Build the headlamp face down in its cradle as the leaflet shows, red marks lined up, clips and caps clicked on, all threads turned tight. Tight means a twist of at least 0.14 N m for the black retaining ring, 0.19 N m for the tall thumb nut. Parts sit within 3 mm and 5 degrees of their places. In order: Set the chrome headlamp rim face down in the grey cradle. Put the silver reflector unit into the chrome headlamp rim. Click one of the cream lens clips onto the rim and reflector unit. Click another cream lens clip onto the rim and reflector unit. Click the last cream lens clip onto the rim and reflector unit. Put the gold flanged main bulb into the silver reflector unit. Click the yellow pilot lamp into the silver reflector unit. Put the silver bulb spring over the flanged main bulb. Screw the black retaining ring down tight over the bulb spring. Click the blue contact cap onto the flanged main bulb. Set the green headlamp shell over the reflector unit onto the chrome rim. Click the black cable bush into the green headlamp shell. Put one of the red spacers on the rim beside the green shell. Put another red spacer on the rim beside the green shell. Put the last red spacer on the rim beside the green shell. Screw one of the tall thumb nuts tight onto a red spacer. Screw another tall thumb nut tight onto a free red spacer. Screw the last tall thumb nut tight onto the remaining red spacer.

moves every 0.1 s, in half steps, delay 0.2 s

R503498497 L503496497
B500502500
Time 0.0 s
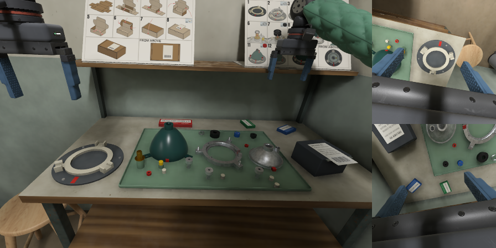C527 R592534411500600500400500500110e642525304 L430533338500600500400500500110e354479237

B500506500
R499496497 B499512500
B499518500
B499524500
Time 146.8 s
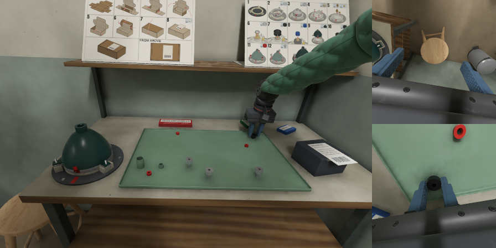C527 R580600423500599514400500500027e586477307 L336533333500600500400500501110e259479233

R465462485523500501500
R429458473516498501500e531462487
R395466466e504470508
R379468465e487478521
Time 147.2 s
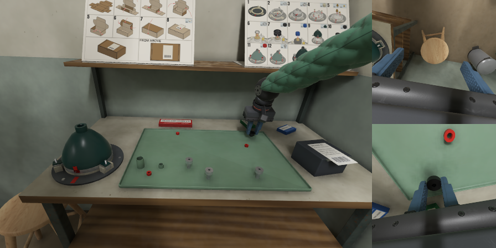C527 R575595421500597523400500500027e593473303 L336533333500600500400500501110e259479233

R377470465e483484522
R373468463497500501500e480486523
R376470460496500501500e474492527
R380468461496500501500e469494530
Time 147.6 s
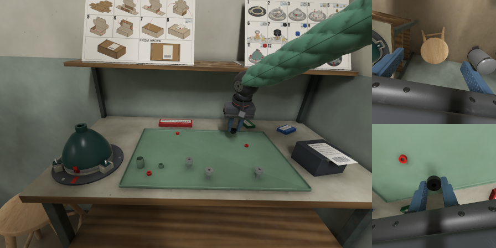C527 R550589414500597524400500499027e595465304 L336533333500600500400500501110e259479233

R382468462e464494533
R380470461497500501500e459498535
R376468462497500501500e454498540
R381470464e452502539
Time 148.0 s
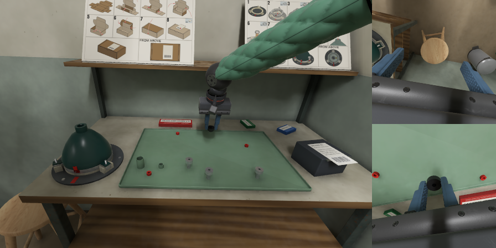C527 R525583406500598522400500499027e592461308 L336533333500600500400500501110e259479233

R378470463497500501500e447504540
R381470464496500501500e443504540
R381468464e435504544
R379468463e431504545
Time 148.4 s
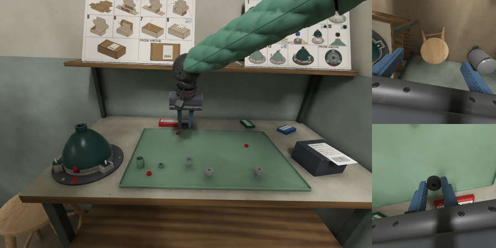C527 R499577398500598520400500500027e584460314 L336533333500600500400500501110e259479233

R380468461498500499500e430506543
R378468461e426510541
R382470462497500501500e422510540
R381470464497500501500e418504541
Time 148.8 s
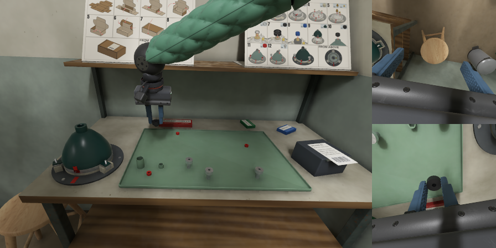C527 R473571390500598518400501500027e572459322 L336533333500600500400500501110e259479233

R379470463497500501500e409508540
R381470464497500501500e411508536
R382468462497500501500e405508535
R382468462e404506532
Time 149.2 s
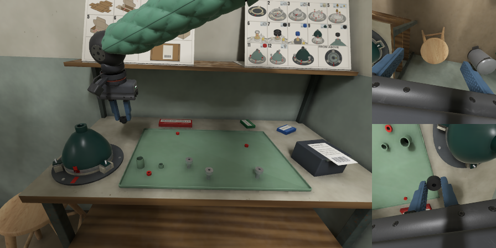C527 R447565383500599516400500500027e557459330 L336533333500600500400500501110e259479233

R391474467498500499500e405508526
R420496474e423518517
R453516483e443526509
R485518493
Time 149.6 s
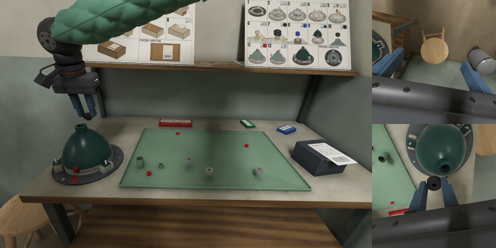C527 R423560376500599515400500500027e539459336 L336533333500600500400500501110e259479233

R497508495
hold
hold
R503496499
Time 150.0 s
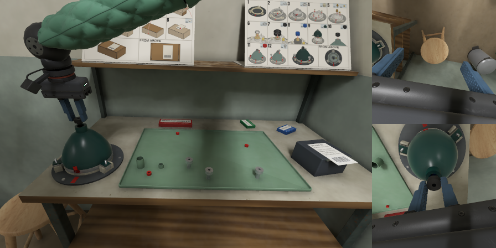C527 R419563374500599515400500500027e533462337 L336533333500600500400500501110e259480233

hold
R503496499
hold
R505496497
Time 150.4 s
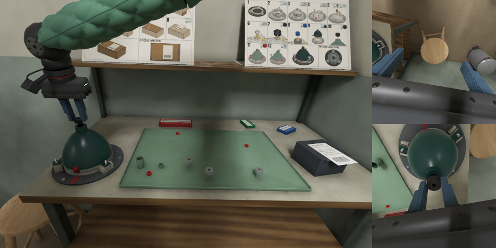C527 R419563374500599515400500500027e533462337 L336533333500600500400500501110e259479233

hold
hold
hold
R500502500
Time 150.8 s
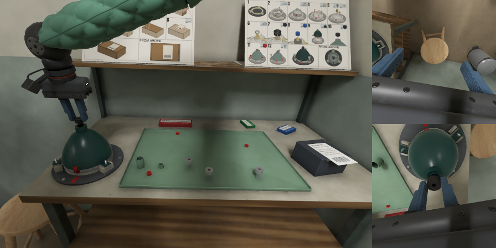C527 R419563374500599515400500500027e534462337 L336533333500600500400500501110e259479233

R499510502497500501500
R500516500
R501518498
R501512496
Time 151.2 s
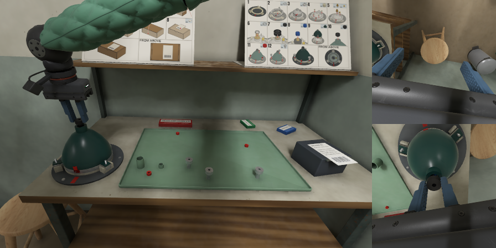C527 R419565375500599513400500500027e533463336 L336533333500600500400500501110e259479233

hold
hold
R503506497
R503514497
R503520497
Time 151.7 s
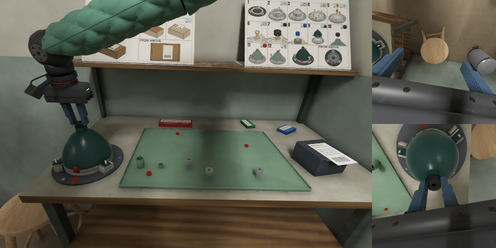C527 R419567375499599514400499500027e533465336 L336533333500600500400500501110e259479233

R503524497
R503526497
hold
R503518497
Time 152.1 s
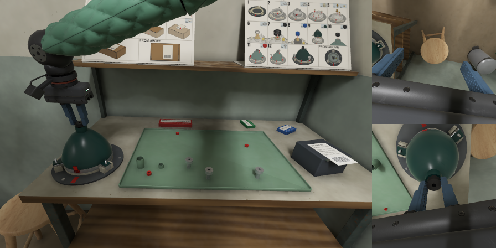C527 R419567375499599514400499500027e533465336 L336533333500600500400500501110e259480233

R503510497e487506502
R503508497
hold
hold
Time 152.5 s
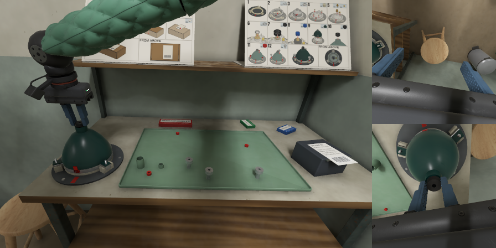C527 R419567375500599514400500500027e532465336 L336533333500600500400500501110e259480233

hold
R503504497500500500510
R503498497500500500508
hold
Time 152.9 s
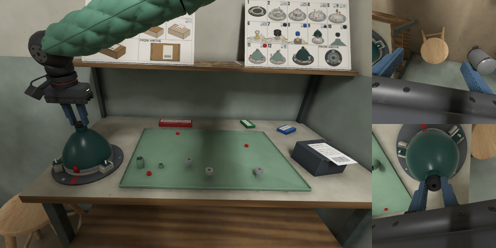C527 R419567375500599514400500500027e532464336 L336533333500600500400500501110e259480233

hold
hold
hold
hold
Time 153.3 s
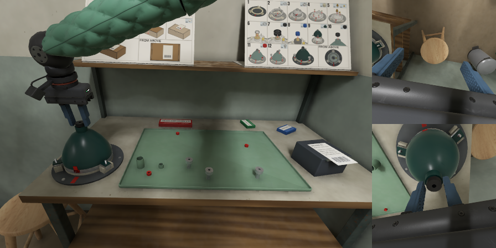C527 R419567375500599514400500500035e533464336 L336533334500600500400500501110e259480233

hold
hold
hold
hold
R501498496
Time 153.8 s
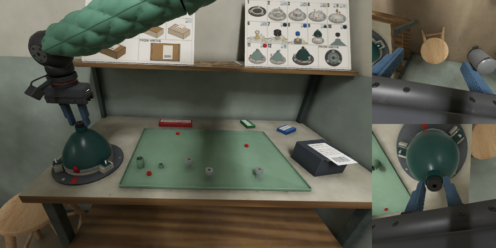C527 R419567375500599514400500500035e533464336 L336533333500600500400500501110e259479233

hold
hold
hold
R503484499498498499500
R503474499496498499500
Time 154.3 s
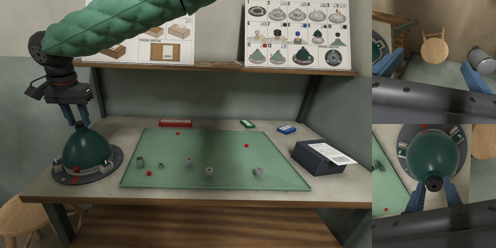C527 R419567375500599514400500500035e533464336 L336533333500600500400500501110e259479233

R503478499489500501500
R503490499483500501500
R502496501483500501500
R500496500487500500500
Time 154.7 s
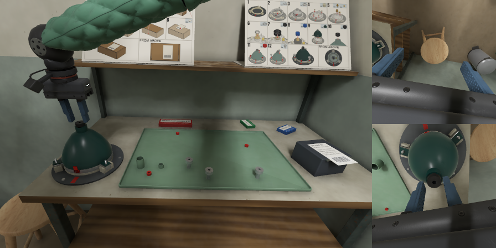C527 R419564375500600508400500499035e533463336 L336533333500600500400500501110e259479233

R501498498492500499500
hold
hold
hold
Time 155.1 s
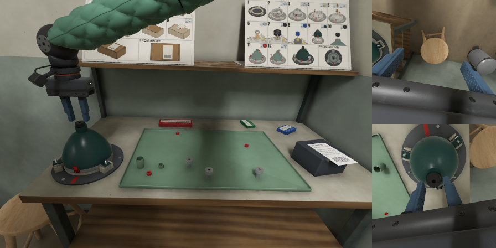C527 R419564375500600500400500499035e532465336 L336533333500600500400500501110e259479233

R503496499502500501465
hold
hold
hold
hold
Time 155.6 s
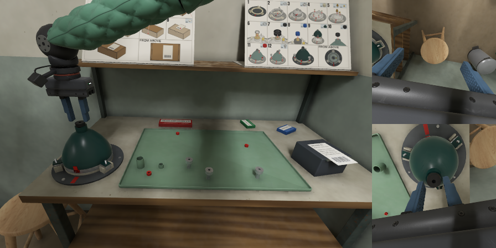C527 R419564375500600500400500499035e532465336 L336533333500600500400500501110e259479233

hold
hold
hold
R503500497
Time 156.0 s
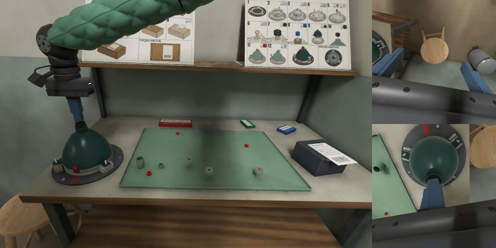C527 R419564375500600500400500499000e532465336 L336533333500600500400500501110e259479233

R503506497
R503512497e480510502
R503516499
R503520499
R503532499
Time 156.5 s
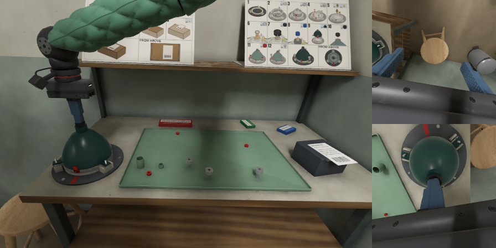C527 R419565375500600500400500499000e532465336 L336533333500600500400500501110e259479233

R503536499
hold
R503532499
R503522499
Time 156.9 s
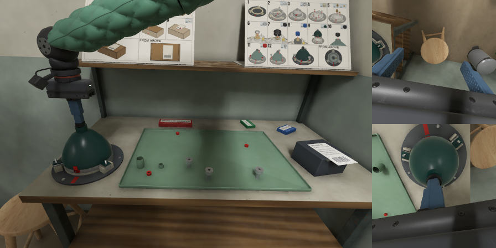C527 R419565375500600500400500499000e531465336 L336533333500600500400500501110e259480233

R503512499500500500500
R503504499
R503500497
hold
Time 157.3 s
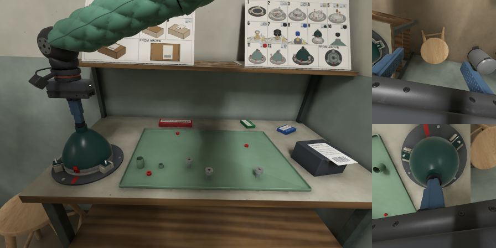C527 R419565375500600499400500499000e531466336 L336533334500600500400500501110e259481234

hold
R501492496
R505480497
R519458493e510476503
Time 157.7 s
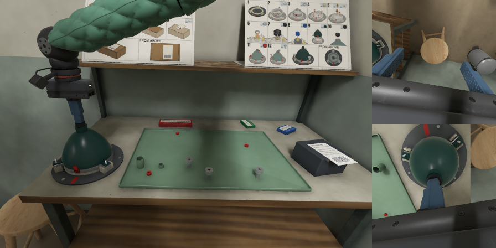C527 R419565375500600500400500499000e532465336 L336533334500600500400500501110e259480233

R538448487
R565482481
R586532473500500500528
R595560472e561530473
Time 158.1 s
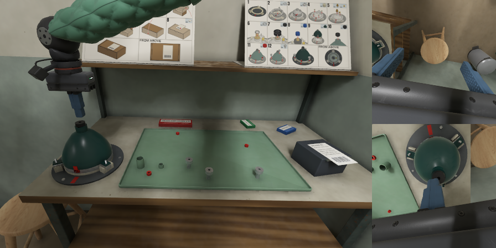C527 R422558374500600500400500499000e537460336 L336533334500600500400500501110e259479233

R595564472e555530473
R595566472e555528472
R593566471e554532469
R591564472e552528468
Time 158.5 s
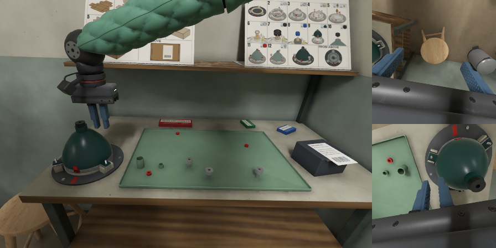C527 R441568369500600500400500499027e552464331 L336533333500600500400500501110e259479233

R593564473e553526467
R591564471e549528465
R586560473e542528467
R563556480e524528476
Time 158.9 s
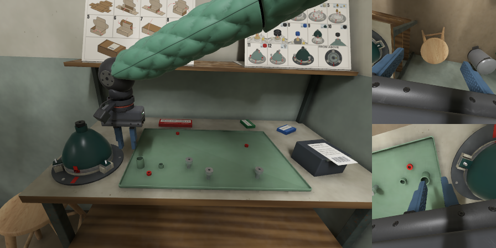C527 R460582364500600500400500499028e566469323 L336533333500600500400500501110e259479233

R535544490e501526490
R514526496
hold
hold
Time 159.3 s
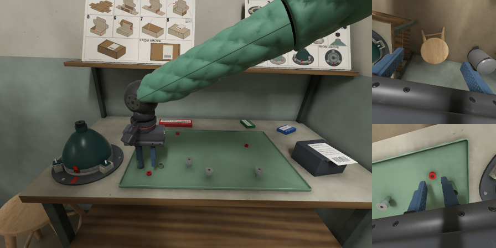C527 R474594360500600500400500499028e573473318 L336533333500600500400500501110e259479233

hold
R503510497
R503524497500502500500
R501530496
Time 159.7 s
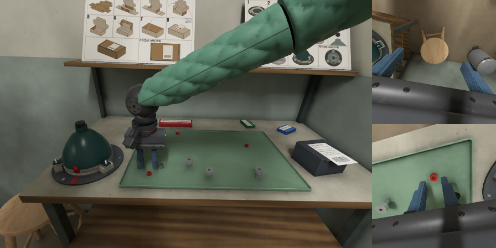C527 R474596360500600500400500499028e573474317 L336533333500600500400500501110e259479233

R501526496
R501516496
hold
hold
